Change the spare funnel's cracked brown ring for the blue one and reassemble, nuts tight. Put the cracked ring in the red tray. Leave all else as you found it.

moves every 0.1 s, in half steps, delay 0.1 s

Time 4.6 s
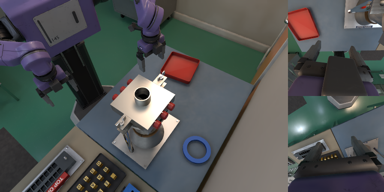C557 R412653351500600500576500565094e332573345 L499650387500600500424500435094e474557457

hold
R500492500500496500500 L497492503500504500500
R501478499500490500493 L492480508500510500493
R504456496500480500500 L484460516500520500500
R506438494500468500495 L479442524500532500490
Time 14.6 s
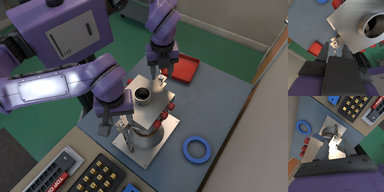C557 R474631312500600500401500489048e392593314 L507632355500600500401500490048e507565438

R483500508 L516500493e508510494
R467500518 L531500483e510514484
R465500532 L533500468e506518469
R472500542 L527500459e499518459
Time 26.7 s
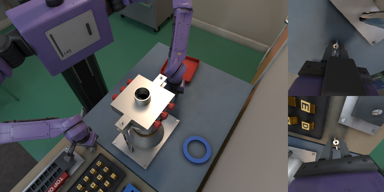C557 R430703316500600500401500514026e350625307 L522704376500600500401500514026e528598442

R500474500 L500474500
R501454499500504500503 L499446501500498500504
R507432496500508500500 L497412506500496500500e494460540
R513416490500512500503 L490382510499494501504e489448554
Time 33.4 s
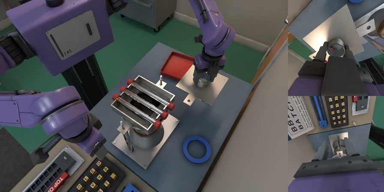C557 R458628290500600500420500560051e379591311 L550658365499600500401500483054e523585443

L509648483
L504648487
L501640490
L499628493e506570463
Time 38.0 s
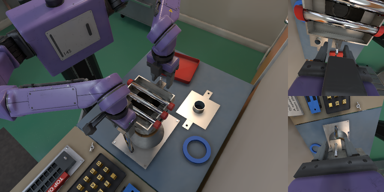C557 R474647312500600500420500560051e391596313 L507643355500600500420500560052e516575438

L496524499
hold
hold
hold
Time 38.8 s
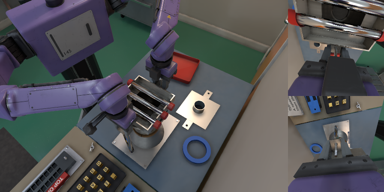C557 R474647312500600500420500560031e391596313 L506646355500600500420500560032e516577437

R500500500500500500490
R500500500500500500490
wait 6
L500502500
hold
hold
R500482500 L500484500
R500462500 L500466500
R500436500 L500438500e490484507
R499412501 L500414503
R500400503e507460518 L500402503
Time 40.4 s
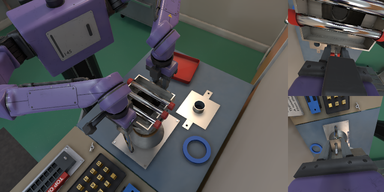C557 R474644312499600500420499560032e391594314 L506644354499600500420499560032e516576437

R496402504e504462518 L499404504
R480416514 L480418514
R459426527 L459428527
R436444544 L436446544
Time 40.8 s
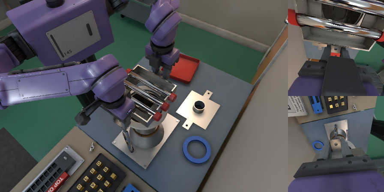C557 R474631312499600500420500560032e391588316 L506631355499600500420500560032e513572439

R418460556 L419462555
R408478564e415484486 L411480564e489476542
R405492566 L408494566
R408506566 L409508565
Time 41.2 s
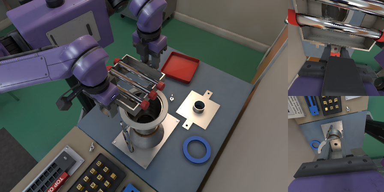C557 R464625319500600499420501560032e381583315 L496625361500600499420500560032e510567445

R409516565 L409518565
R411526564 L411526564
R411534561e425520490 L411534561e493490518
R415546556e432528489 L415546556
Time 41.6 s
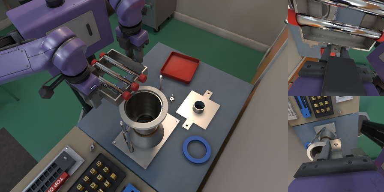C557 R450627328500600499420501560032e368583314 L482628371500600499420500560032e509564451

R422556552e438534489 L422558552
R431568547e445536490 L431570544
R438576540e451538490 L438578540
R446584534 L448584532
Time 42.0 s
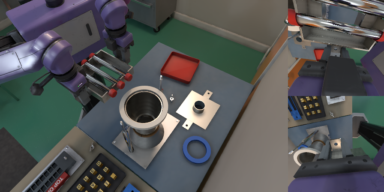C557 R439635335500600499420501560032e358588312 L471635378500600499420500560032e508564452

R455590528 L455590525
R463596520 L465596518
R472598514501500501500 L473600513
R480600508 L482600507e494516435
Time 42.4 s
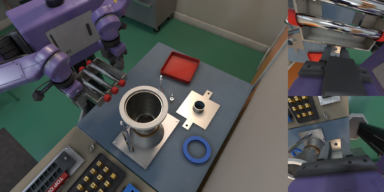C557 R431651340500600499420501560032e352595310 L463651382500600499420500560032e508564446

R487602504 L487602504e494522429
R493602501 L493602501501500499500e496526428
R497602497 L497602497e492532424
R501602496 L501602496
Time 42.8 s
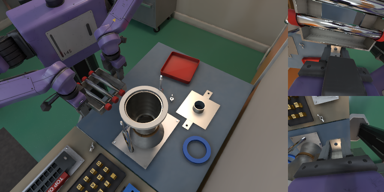C557 R428668341500600500420500560032e351603308 L460668383499600500420500560032e508567436

R503602494e518556490 L503602494
R503602494 L504602493
R504602496 L504602496e483548424
R503600497 L504600496e485552428
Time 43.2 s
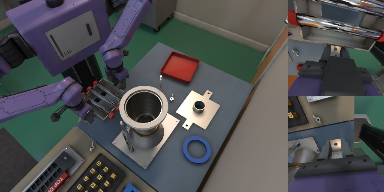C557 R429685339500600500420500560032e354611306 L461685382499600500420499561032e507573424

R503596497 L503594497e486554435
R501578501 L503578500
R501556501 L501556501
R500534503 L500534503
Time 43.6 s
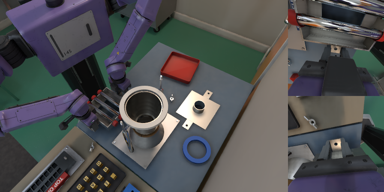C557 R429701338500600500420500560032e357619306 L461701381499600500420499561032e505582413

R500518503 L497518503
hold
hold
hold
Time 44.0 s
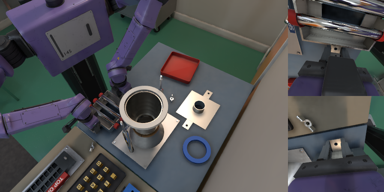C557 R429706339500600500420500560032e358621306 L461706381499600500420499560032e504585410

hold
R499500501500500500518 L500500500500500500518
hold
hold
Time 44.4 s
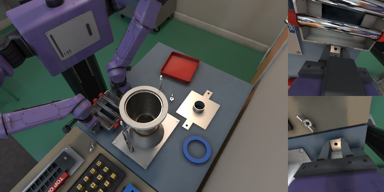C557 R429706339500600500420500560032e358621306 L461706381499600500420500560049e504585410

hold
R500500500 L501500501
hold
R499488501 L499488501
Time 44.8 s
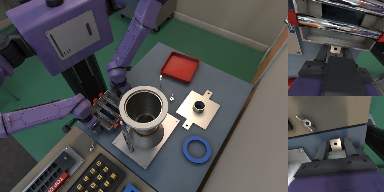C557 R429706339500600500420500560050e358621306 L461706381500600500420500560050e504585410

R499474501 L499474501
R503446500500508500500 L501460501500496500500
R511416497500518500500e496458501 L503454500500488500500
R521388496500532500503e501446501 L507452501500480500500e504468533
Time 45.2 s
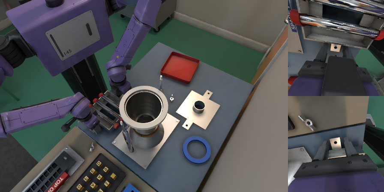C557 R429703339500600500421500561050e357619306 L461703381500600500420500560050e504583411

R534372494500540500500e513436501 L511452500500472500500e506468537
R542368492501546501500e524430504 L517452500500468500500e507470541
R551370492501548501500e533426507 L520454500500466500500e507470541
R555376490501550501500e538426510 L523456503500466500497
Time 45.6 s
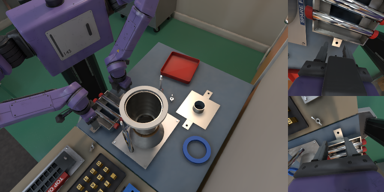C557 R433685338501600500433501574053e358610306 L463696381500600500413500549050e505578417

R558382490500550500500e544430513 L524458501500466500500
R561386490500550500503e547430516 L525460503500464500500
R564390490500550500500e551432520 L527462501501464499500
R569396490500550500500e554432523 L527464501501464499500
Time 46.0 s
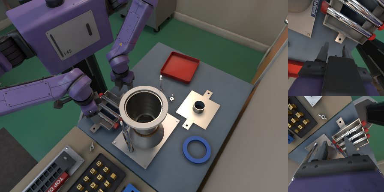C557 R442667336500600500456500590056e364599307 L466689381500600500405500533047e506573423

R574400489500550500500e558436527 L527464501500466500500
R579406489500550500503 L527464501500466500500
R589412490500550500500 L528464503500466500500
R599424492500550500500 L528464503500464500497
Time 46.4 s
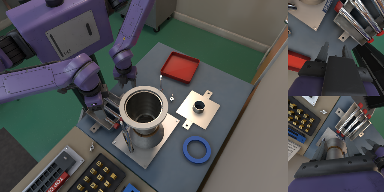C557 R453651334500600500481500598059e373589311 L470684381500600500401500514047e506569429

R610436492500548500500 L530462501500464500500
R623458493499548499500e609478550 L530462501500466500500
R633486497499548499500e620498552 L530462501500468500500
R629518502499546499503 L527466501500472500500
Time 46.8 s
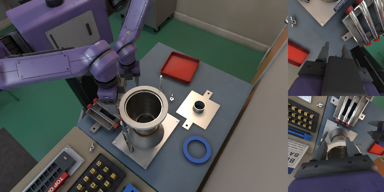C557 R469640333499600500507500600059e387581318 L475678382500600500400500495044e506566435

R613544503499542499500 L524472501500476500500
R583566504500532497500 L518478501501482501500
R549584501 L511484500
R521596499e525544492 L507488499500492500500
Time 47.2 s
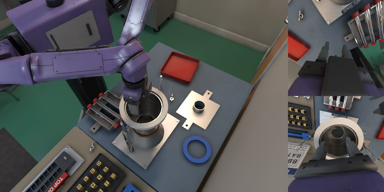C557 R488644334499600500530500595062e404584326 L479673382500600500402500481044e506564440

R506604497e514548483
R501596499e509544483 L503496500
R500576500e507534487
R499552501e504520493
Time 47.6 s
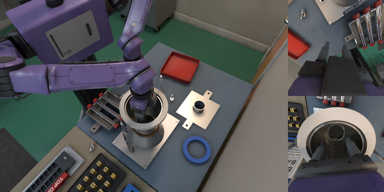C557 R490659333500600500534500594062e408591325 L480672382500600500402500478044e505563442

R499532501e501512496
R499518501500500500532e501508499
Re501506499
R500504500
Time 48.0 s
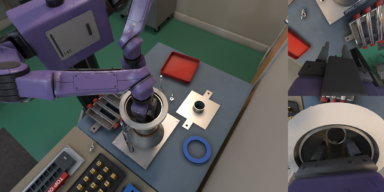C557 R490666333500600500534500594070e409594324 L480672382500600500402500478044e505563442

hold
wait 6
R500476500
R500448500
R497406500e487458510
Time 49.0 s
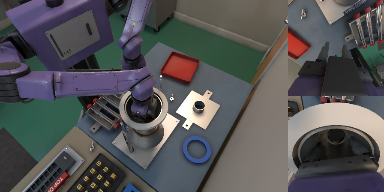C557 R490666334500600500534500594087e409594324 L480672382500600500402500478044e505563442

R490372501e480444514
R477356503e470438513
R463352500e456434510
R439364499e436434501
